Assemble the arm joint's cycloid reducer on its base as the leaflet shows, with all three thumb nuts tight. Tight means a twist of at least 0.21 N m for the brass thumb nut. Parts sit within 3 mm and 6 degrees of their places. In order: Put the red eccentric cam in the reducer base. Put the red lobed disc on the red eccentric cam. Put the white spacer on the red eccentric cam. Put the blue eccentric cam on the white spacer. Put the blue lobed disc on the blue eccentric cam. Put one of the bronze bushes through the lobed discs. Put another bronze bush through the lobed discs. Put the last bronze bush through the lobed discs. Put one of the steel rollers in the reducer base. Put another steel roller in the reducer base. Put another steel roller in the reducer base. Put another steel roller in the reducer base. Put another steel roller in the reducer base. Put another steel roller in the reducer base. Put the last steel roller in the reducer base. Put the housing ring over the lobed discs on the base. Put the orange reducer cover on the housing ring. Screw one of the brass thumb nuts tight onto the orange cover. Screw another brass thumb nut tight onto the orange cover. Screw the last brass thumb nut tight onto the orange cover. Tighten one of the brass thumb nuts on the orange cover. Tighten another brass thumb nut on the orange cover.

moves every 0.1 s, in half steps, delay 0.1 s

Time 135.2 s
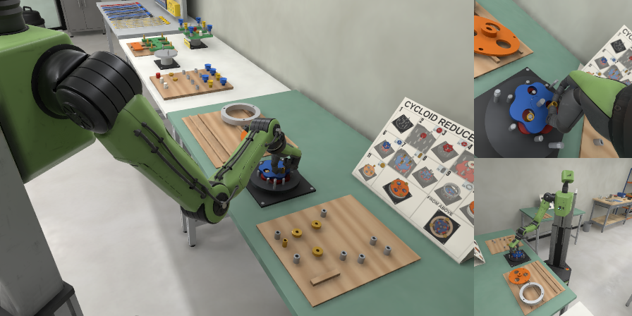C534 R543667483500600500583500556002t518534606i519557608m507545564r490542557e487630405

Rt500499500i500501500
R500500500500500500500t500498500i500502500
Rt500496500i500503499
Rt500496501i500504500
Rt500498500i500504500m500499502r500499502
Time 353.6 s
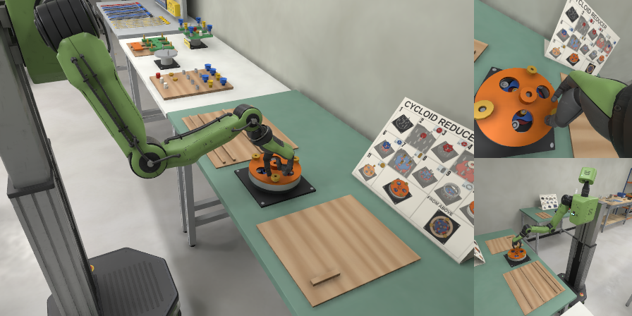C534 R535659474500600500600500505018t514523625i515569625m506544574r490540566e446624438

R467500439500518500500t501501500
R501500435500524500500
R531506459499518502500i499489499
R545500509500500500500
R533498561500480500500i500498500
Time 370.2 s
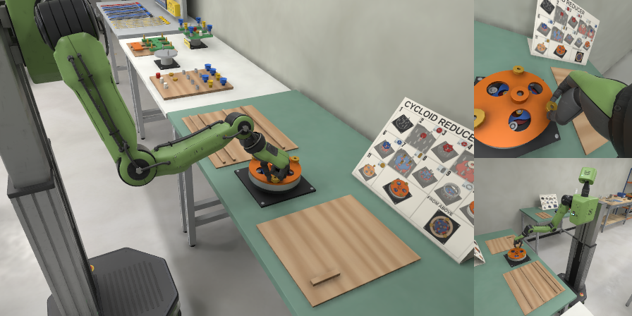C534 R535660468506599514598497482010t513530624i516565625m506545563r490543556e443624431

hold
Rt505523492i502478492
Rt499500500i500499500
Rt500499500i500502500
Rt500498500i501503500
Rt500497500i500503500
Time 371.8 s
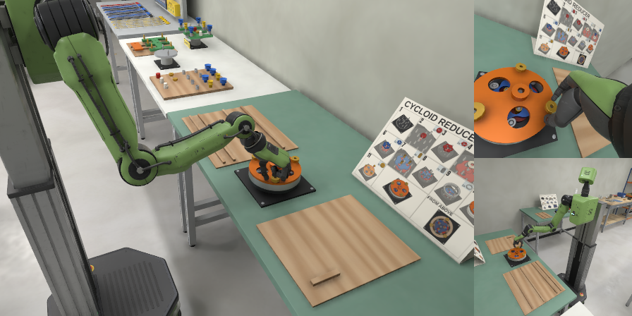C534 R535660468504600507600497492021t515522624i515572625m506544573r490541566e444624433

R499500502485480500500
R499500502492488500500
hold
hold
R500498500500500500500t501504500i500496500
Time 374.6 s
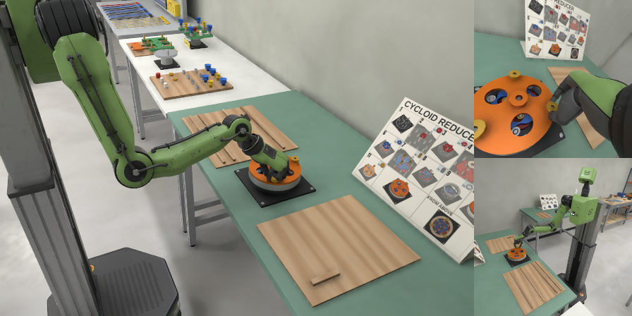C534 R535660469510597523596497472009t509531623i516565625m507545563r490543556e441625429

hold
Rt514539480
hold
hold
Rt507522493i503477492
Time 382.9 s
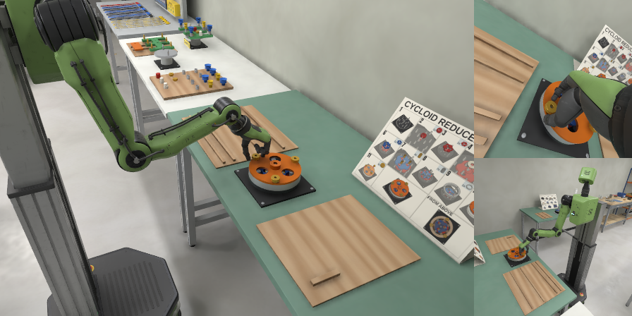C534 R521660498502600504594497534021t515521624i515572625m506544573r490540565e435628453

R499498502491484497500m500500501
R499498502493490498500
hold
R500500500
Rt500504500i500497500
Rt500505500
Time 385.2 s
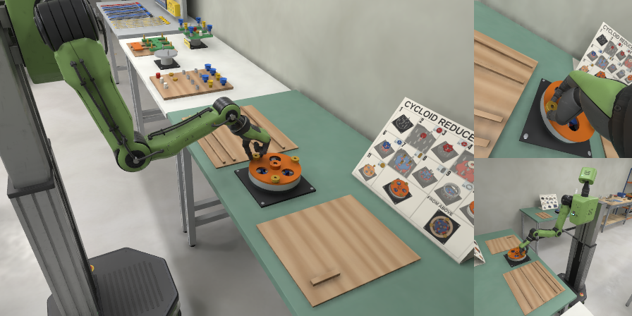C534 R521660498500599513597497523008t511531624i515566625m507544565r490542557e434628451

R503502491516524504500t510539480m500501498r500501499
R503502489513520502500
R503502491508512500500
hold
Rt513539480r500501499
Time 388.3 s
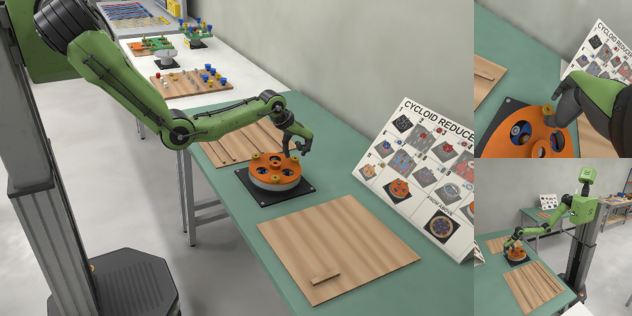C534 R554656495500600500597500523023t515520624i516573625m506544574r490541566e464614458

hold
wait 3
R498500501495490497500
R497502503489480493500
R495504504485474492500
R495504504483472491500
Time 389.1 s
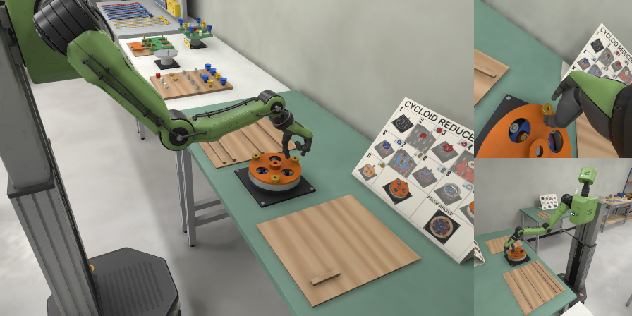C534 R554656495504600495595498532023t515520624i516573625m506544574r490541566e463615458

R497506503482470489500
R497506505481470487500
R497508503481470487500
R497510503481470487500
R499512502484476490500
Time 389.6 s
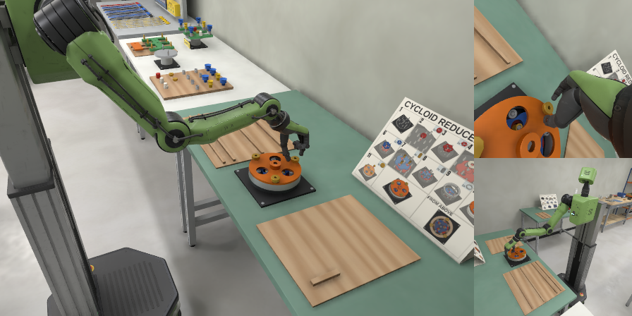C534 R553658495519596480581496558023t515520624i516573625m506544574r490541566e460617458

R499514502489484493500
R498512501494492495500
R500504500
hold
R500498500500500500500
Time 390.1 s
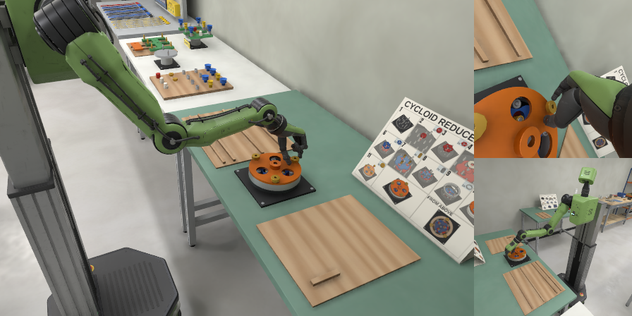C534 R553660495526594476574497567023t515520624i516573625m506544574r490541566e459618458

Rt500504500i499497500
Rt500505500i499496500
Rt500505500
Rt500504500i500496500
Rt500504500i500496500
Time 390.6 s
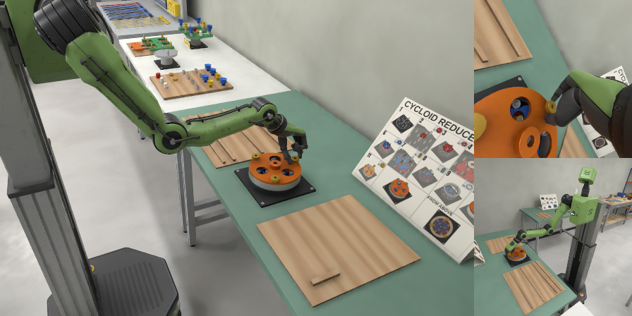C534 R553660495526594476574497567016t515525624i515570625m506543574r490541566e459618458

Ri500495500
Rt500504500i500495500
Rt500504500i500499500
Rt500507498i501492498
Rt502523492i504476491m500500498r500500498
Rt505537483i507462482m501500497r500500497
R501500502t505540480i507460478
Ri507460478m500500497r500500497
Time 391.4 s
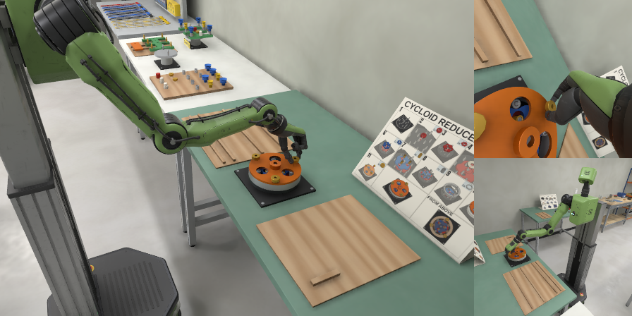C534 R553660495526594476574497567009t515530624i516565625m507544571r490541563e459618458

Rt506540479m500500497r500500497
Rm500500497
R500500500503506503500m500500497r500500497
R502498499509514508500
R504498499511520509500i507460478m500500497r500501497
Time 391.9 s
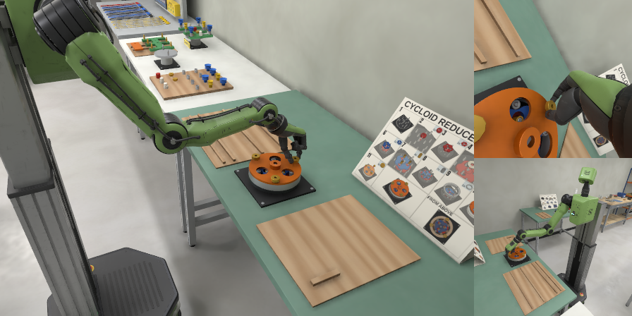C534 R553660495522595478578497563009t515530624i516565625m507544567r490541559e459617458

R503498497514522510500
R505498496516524510500m500500497r500501498
R506498494516526510500
R506498492515526508500
R505498490515526508500t511541479i507461479m500501499r499501499
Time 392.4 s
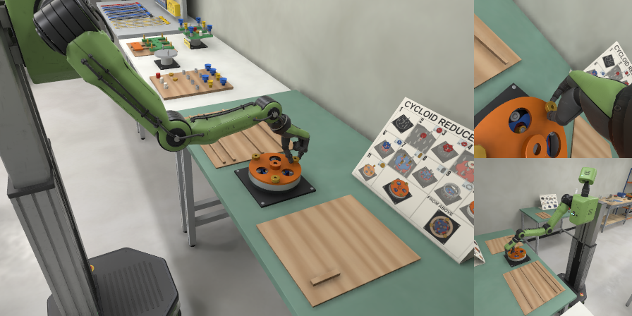C534 R554660495509599488590497544009t510530623i517564625m507544563r490542556e462616458

R503498491514522506500
R503498491509518503500
R503498491505510503500
Rt514541479i507462480
R501498491500502500500
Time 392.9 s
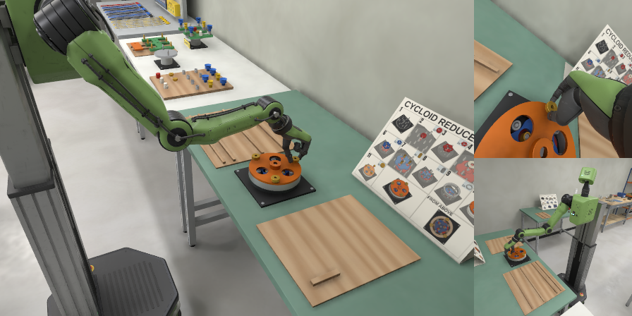C534 R554660495505600495595497532009t510530623i516564625m507545563r489543556e462615458

hold
hold
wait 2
Rt507523492i503479493
Rt500501500i500499500
Rt500499500i500501500
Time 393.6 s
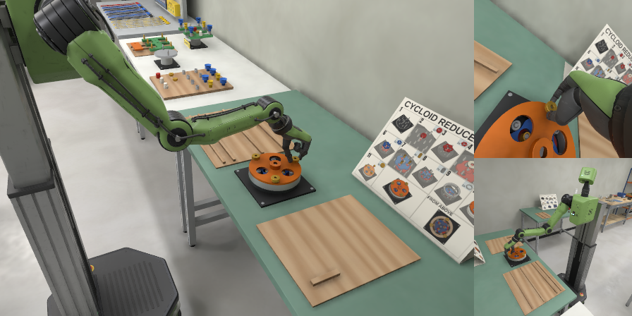C534 R554660495505600496595497532010t512529624i516565625m507545563r489543556e462615458

R502500493t500497500i500502500
Rt500497499i500503499
Rt501492500i500506500m500499503r500499502
Rt502494500i499506500m500499506r500499505
Ri499502501m500500507r501499505
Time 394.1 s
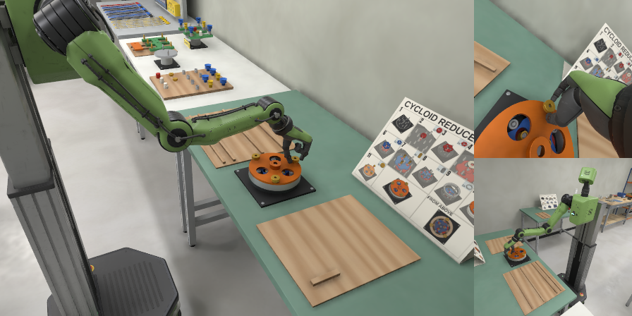C534 R554660494505600495595497531019t513523624i516571625m507544564r489542557e462615457

R499500502498496499500t501500500m500500506r501499505
R497500505493488498500m500500506r500499505
R496500507488480495500t501501501r500499505
R496500507483474493500
R495502506483474493500
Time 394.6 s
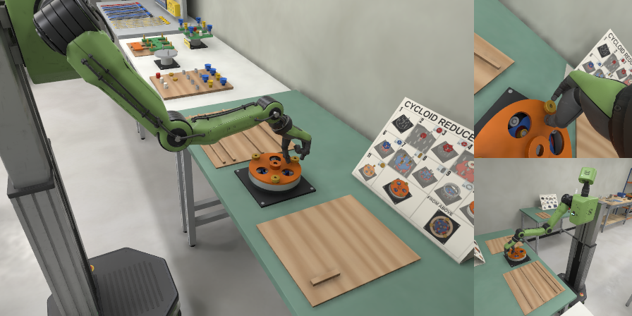C534 R554660495508599489591497542021t514522624i515572626m507543574r490540565e462616458

R497502503487480491500
R499500502492486494500
hold
hold
Rt500505500i500495500
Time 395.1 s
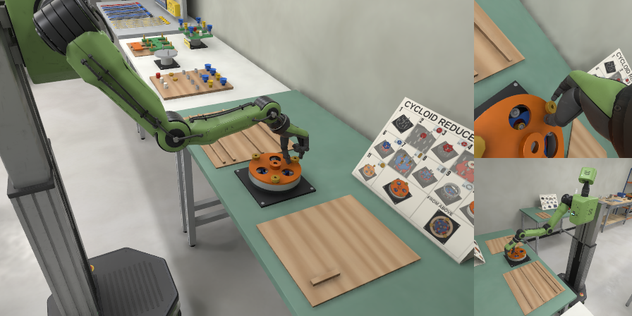C534 R553660495515597482584497554021t515522625i515572626m507544574r490540566e461616459

Rt500506500i500494500
Rt500506500i500494500
Rt500506500i500494500
Rt500501499i500498499
Rt501516495i502483495m500500499r500500499
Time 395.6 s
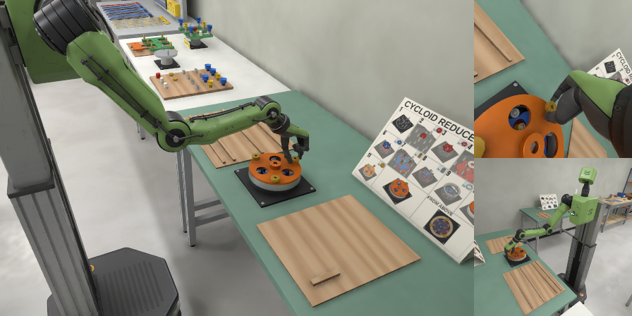C534 R553660495515597482584497554011t515528624i515566626m507544574r490540566e461616459

Rt503532487i505468486m500500497r500500497
Rt505542478i508459477
Rm500500497r500500497
Ri507459477m500500497r500500497
R500498500t505541479m500500497
R502498499505508503500m500500497r500500497
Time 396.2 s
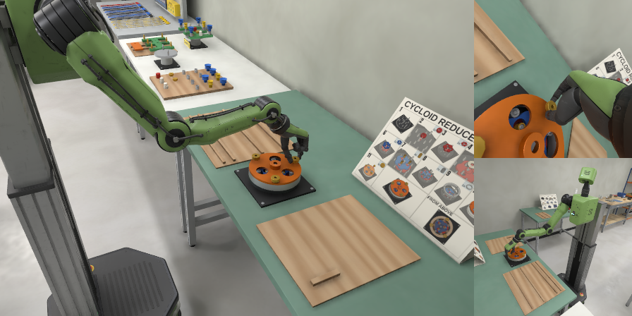C534 R553660495515597482584497554009t515530624i515565625m507544569r490540561e461616459

R503498497510516505500
R505498494512522507500t506541479m500500497r500501497
R505498494515524508500
R504498493517526507500t508541479m500500497r500501498
R503498491516526505500
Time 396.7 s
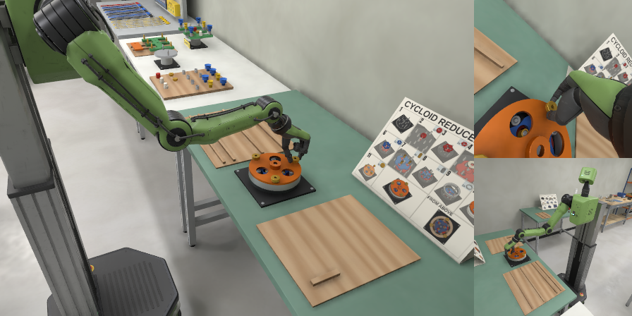C534 R553660495506600493593497536009t511530624i516565625m507544565r490541557e462616458

R503498491514524506500
R503498491512520505500t511541479m500501499r500501499
R503498491507512502500
hold
R503498491500502500500t515541479i507460478r500501500
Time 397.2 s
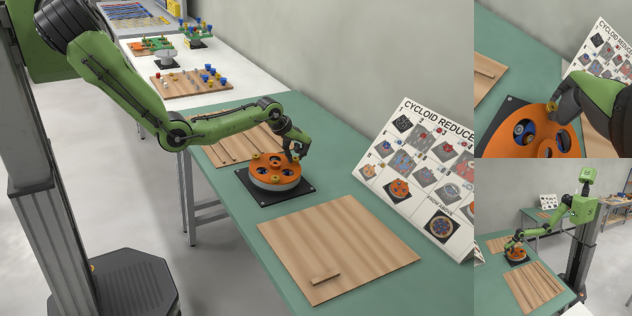C534 R554660495503600502597497523009t509530623i517565625m507545563r490543556e462616457

hold
hold
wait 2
Rt508523493i502478492
Rt499500500i500499500
Rt500499500i500502500
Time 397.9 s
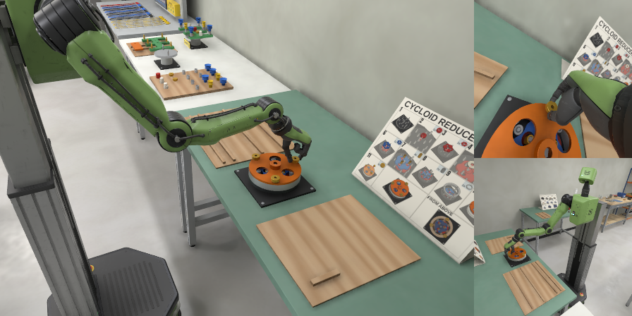C534 R554660495503600502597497523010t510529624i516565625m507545563r490543556e462616457

Rt500498499i500503500
Rt500498499i500503500
Rt501492500i500507500m500499503r500499502
Rt503494501i499505500m500500506r500498506
Rt504496501i499502500m500500506r500497507
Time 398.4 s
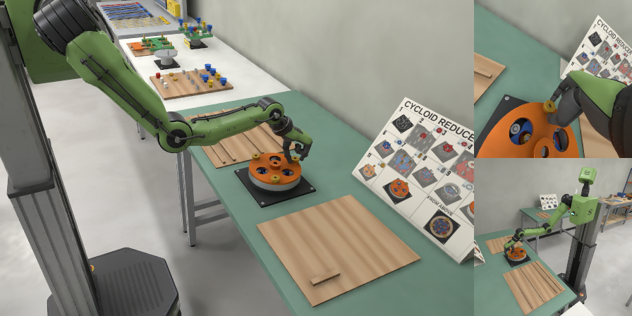C534 R554660494503600502597497522019t510523624i516571626m507544565r490543557e462615457

R498492501m499500506r500498506
R498476501t502501500m499499505r500499504
R498458499m500499504r500500503
R496444499500502500500m500500502
R482434497t501492500i500508500m500500501
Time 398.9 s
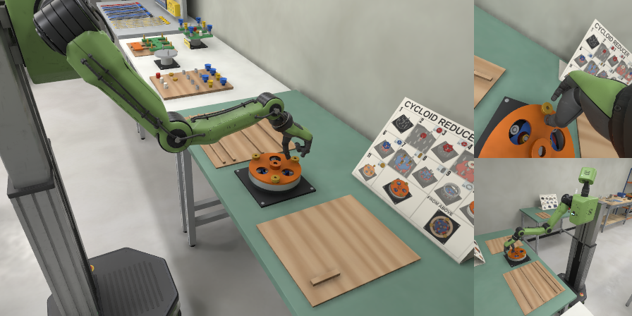C534 R554653494503600501598497522021t514522624i516572626m506543573r490540565e463615456

R464428492t501490500i500510500m500500501
R448436489499500502500m500500501
R440446487497500505500
R444460488497500505500
R458476492
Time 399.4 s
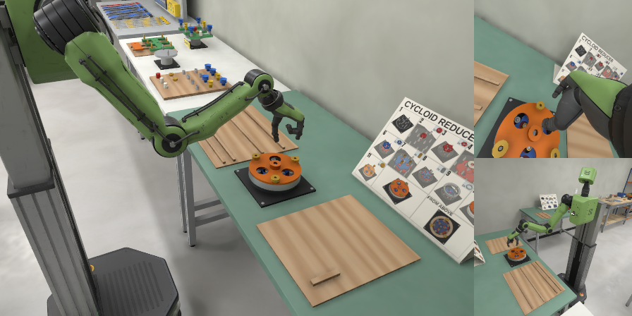C534 R542636491502600501598498521035t515512624i515582626m506543574r490540566e458619453

R474488496499500502500
hold
hold
R501500502
hold
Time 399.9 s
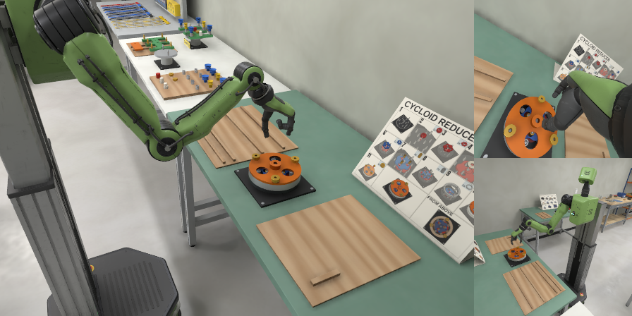C534 R537634490500600500598500521035t515512624i515582626m506543574r490540566e456620453

hold
hold
hold
hold
hold
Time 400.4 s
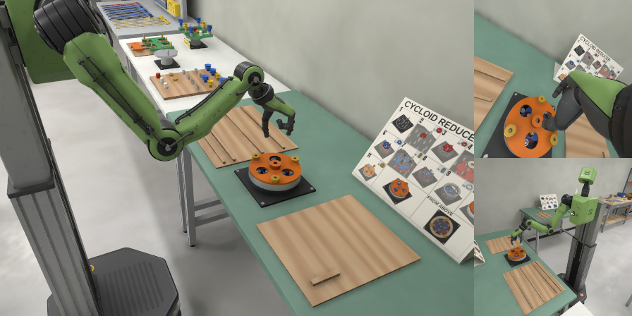C534 R537634490500600500598500521035t515512624i515582626m506543574r490540566e456620453

hold
hold
hold
hold
hold
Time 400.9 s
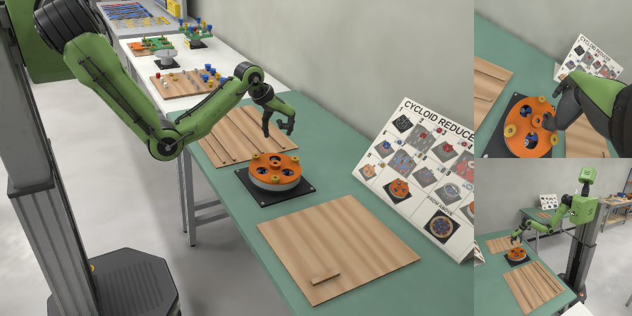C534 R537634490500600500598500521035t515512624i515582626m506543574r490540566e456620453

done
